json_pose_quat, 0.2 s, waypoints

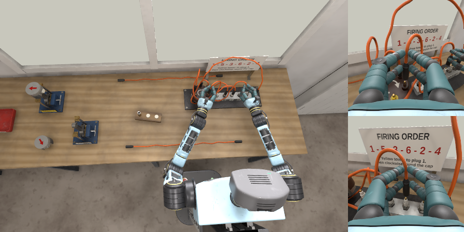R 646 -239 159, 98 18 -6, 18 -98 1, 3, tips 18 -10 133, 19 10 133, -19 13 131, -19 -12 130. L 626 -9 205, 91 -42 -6, -42 -91 1, 3, tips 19 11 133, 19 -9 133, -19 -13 130, -19 12 130. Base. Camera 114 255 1306, 31 -4 -95, -6 -100 2
{"right": {"position": [0.646, -0.239, 0.159], "rotation": [0.060, -0.725, -0.068, -0.682], "gripper": 0.003, "thumb": [0.018, -0.010, 0.133], "index": [0.019, 0.010, 0.133], "middle": [-0.019, 0.013, 0.131], "ring": [-0.019, -0.012, 0.130]}, "left": {"position": [0.626, -0.009, 0.205], "rotation": [0.148, 0.711, -0.152, 0.671], "gripper": 0.003, "thumb": [0.019, 0.011, 0.133], "index": [0.019, -0.009, 0.133], "middle": [-0.019, -0.013, 0.130], "ring": [-0.019, 0.012, 0.130]}, "base": [0.000, 0.000, 0.000]}

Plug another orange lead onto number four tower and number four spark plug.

{"right": {"position": [0.646, -0.237, 0.146], "gripper": 0.000, "thumb": [0.018, 0.030, 0.102], "index": [0.019, -0.041, 0.081], "middle": [-0.019, -0.034, 0.088], "ring": [-0.019, 0.034, 0.088]}, "left": {"position": [0.626, -0.008, 0.193], "rotation": [0.148, 0.711, -0.153, 0.670], "gripper": 0.000, "thumb": [0.019, -0.029, 0.101], "index": [0.019, 0.042, 0.081], "middle": [-0.019, 0.033, 0.089], "ring": [-0.019, -0.034, 0.089]}}
